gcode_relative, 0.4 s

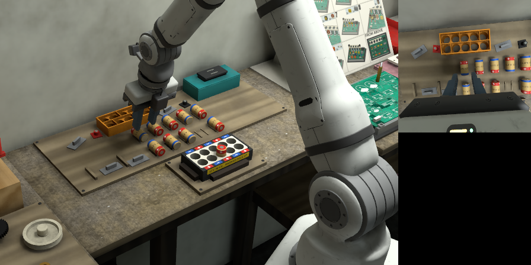R 595 -191 58, 24 -10 -97, -36 -93 0, 32. Camera -92 792 848, 40 -72 -56, -86 -51 5

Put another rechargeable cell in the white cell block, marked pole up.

G91 G1 X-0.3 Y0.8 Z-10.0 A0.0 B-0.4 C0.0 S32.2
